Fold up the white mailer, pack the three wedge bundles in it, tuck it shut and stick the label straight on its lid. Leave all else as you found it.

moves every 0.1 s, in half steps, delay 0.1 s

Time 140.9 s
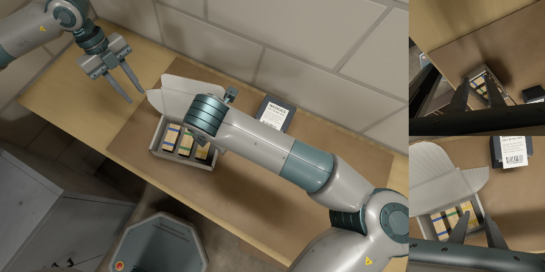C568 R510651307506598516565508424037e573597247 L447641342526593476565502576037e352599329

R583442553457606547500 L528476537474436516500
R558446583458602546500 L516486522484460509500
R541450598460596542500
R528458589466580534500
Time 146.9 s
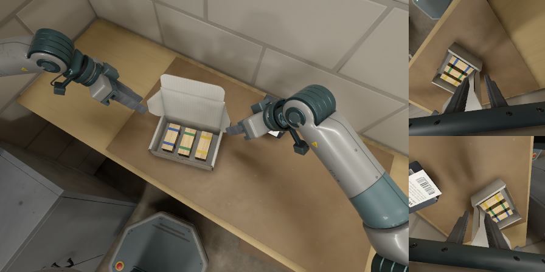C568 R524646314458587526420477445039e587601224 L450646335549587500461522589039e337596324

R523518537536440548504e477612513 L500518543503562438503e460610465
R516522542534438547500e456606554 L509520548501562442500e502626483
R508522540532440546500 L513520543500560444500e535626494
R496516534527450539500 L520516531503550452500
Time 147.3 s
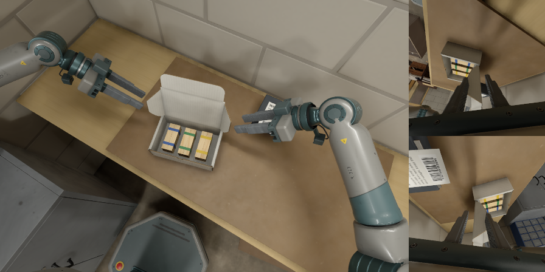C568 R528649319428566521450472418043e586618220 L450649341572566479502528596042e325613317

R487510525521462529500 L523510517502536462500
R486504513 L519504503
L511500497501510489500
hold
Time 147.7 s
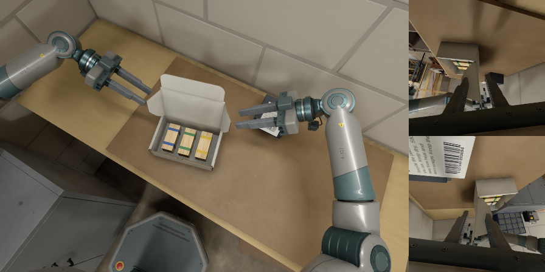C568 R526651324415551511473476407043e579627231 L453651345578551465526524593042e333627317

hold
hold
hold
hold
R483498502503500499500 L513498493502500501500
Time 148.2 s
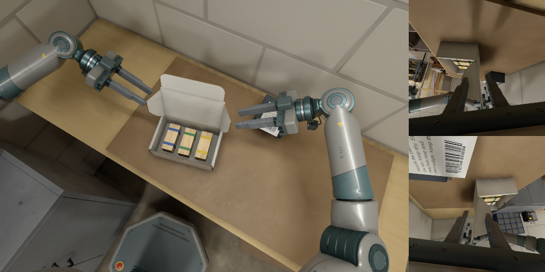C568 R526651324415551511473476407043e579627231 L453651345578551464527524593042e333627317

R466496505 L527496487504500500500
R449496502503500499500 L540496476
R443496497503500499500 L545494470
R443494497 L548494469
